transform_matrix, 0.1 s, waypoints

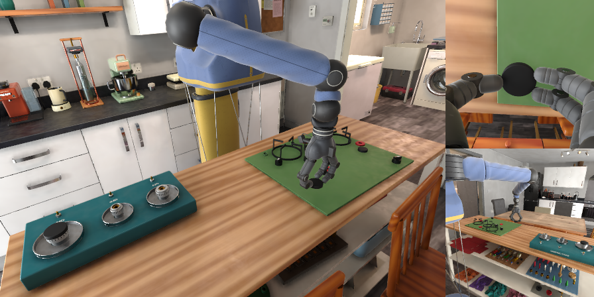R 859 -218 65, 0 -1 -100, 1 100 -1, 39, tips 0 -34 159, 15 28 160, -15 28 160. Base. Camera 1282 -837 584, -76 46 -47, 55 83 -7
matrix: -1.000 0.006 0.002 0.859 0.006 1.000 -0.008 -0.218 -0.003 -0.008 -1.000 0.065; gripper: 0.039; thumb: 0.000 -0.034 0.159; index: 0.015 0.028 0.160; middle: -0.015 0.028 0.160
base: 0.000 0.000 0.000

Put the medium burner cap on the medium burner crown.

matrix: -1.000 0.011 -0.007 0.829 0.011 1.000 -0.001 -0.262 0.007 -0.001 -1.000 0.116; gripper: 0.024; thumb: 0.000 -0.026 0.156; index: 0.015 0.022 0.158; middle: -0.015 0.022 0.158
base: 0.000 0.001 0.000
